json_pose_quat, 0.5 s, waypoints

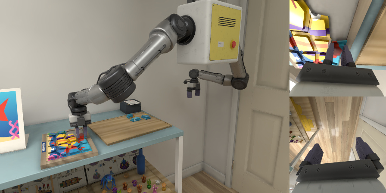R 338 -356 940, 0 0 -100, 0 -100 0, 94. L 307 579 905, 0 0 -100, -25 -97 0, 23. Base. Camera -565 892 1287, 75 -62 -23, -64 -77 -2
{"right": {"position": [0.338, -0.356, 0.940], "rotation": [0.000, 1.000, 0.000, 0.000], "gripper": 0.094}, "left": {"position": [0.307, 0.579, 0.905], "rotation": [0.002, -0.992, 0.126, 0.000], "gripper": 0.023}, "base": [0.000, 0.000, 0.000]}

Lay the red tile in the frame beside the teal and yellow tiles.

{"left": {"position": [0.306, 0.579, 0.894], "rotation": [0.003, -0.992, 0.126, 0.000], "gripper": 0.019}}
